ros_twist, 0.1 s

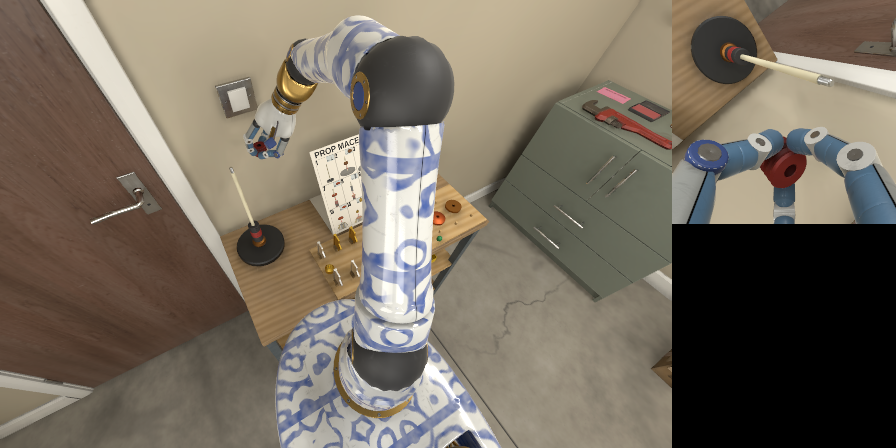R 586 11 389, 28 45 -85, 81 36 46, 23, tips 0 -9 146, 9 6 147, -34 20 148. Base. Head -29 54. Camera 4 116 867, 51 -28 -81, -48 -88 0

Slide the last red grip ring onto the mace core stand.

twist: {linear: {x: 0.042, y: 0.175, z: 0.034}, angular: {x: -0.04, y: -0.01, z: 0.27}}
gripper: {position: 0.009}
thumb: {thumb_x: 0.000, thumb_y: 0.000, thumb_z: 0.000}
index: {index_x: 0.000, index_y: 0.000, index_z: 0.000}
middle: {middle_x: 0.000, middle_y: 0.000, middle_z: 0.000}
cmd_vel: {linear: {x: 0.000, y: 0.000}, angular: {z: 0.00}}
head: {pan: 0.00, tilt: 0.00}
